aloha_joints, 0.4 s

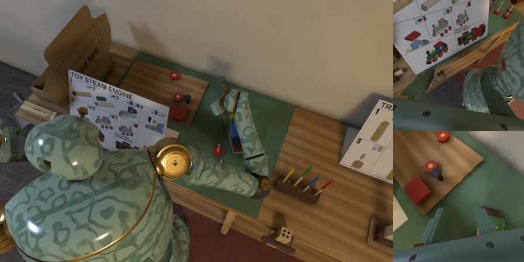R joints -34 43 60 126 -129 91 -45, 342 -504 103, 57 13 -81, 21 -98 0, 48. L joints 78 70 -57 134 -86 76 -56, 369 143 218, -5 -71 -70, -100 7 0, 84. Torso joints 242. Base. Camera -233 -185 1131, 42 -18 -89, -40 -91 -1
[1.360, 1.214, -0.997, 2.338, -1.499, 1.326, -0.982, 0.76, -0.590, 0.749, 1.056, 2.207, -2.253, 1.588, -0.789, 0.43, 0.242, 0.000, 0.000, 0.000]

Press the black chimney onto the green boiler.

[1.359, 1.214, -0.996, 2.339, -1.498, 1.325, -0.983, 0.76, -0.423, 1.000, 0.775, 2.190, -2.291, 1.543, -0.590, 0.43, 0.242, 0.000, 0.000, 0.000]
